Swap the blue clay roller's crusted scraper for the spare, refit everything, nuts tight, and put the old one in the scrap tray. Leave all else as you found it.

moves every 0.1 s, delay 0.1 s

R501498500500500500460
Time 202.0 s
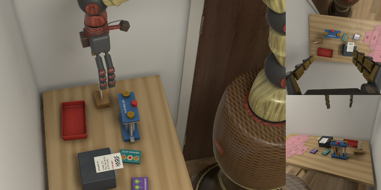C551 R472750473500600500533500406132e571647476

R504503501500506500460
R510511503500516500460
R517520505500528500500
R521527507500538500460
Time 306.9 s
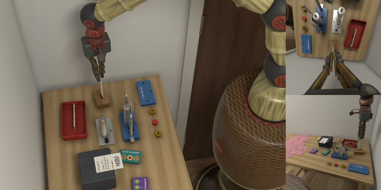C551 R465795512499600501408499460002e554668491

R528468476503449502500
R528467475503448501500
R527467475504448500500
R527469476504448500500
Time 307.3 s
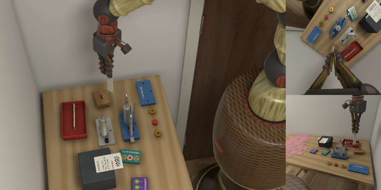C551 R476782503494600504458501409002e570658485

R528471475505448500500
R529474474505448500500
R529479475506448499500
R527484476507448499500
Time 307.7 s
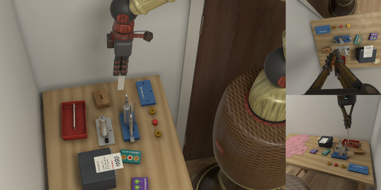C551 R487771492490599506531509405002e587651480

R525488477507448499500e530495493
R525492477507449498500e528497494
R524499479508451498500e523498496
R521508482508455498500
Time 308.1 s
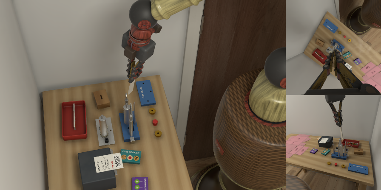C551 R498767482486599508587516453002e600649477

R518526485506466498500
R516542487504477499500
R513552490502483499500
R510554493502485500500
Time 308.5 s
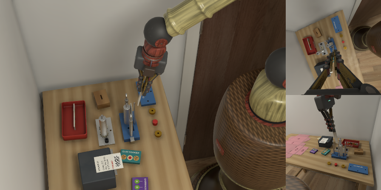C551 R505780476484598511599516497002e598651476

R507551494502486500500
R504545495502488500500
R493531496501492500500
R482518497
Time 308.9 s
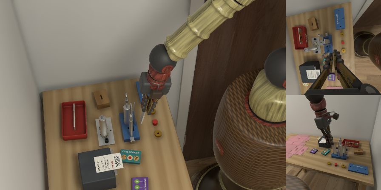C551 R507801473483598511597515517002e586657474

R481508499
R487504502
R495501503
R500499502
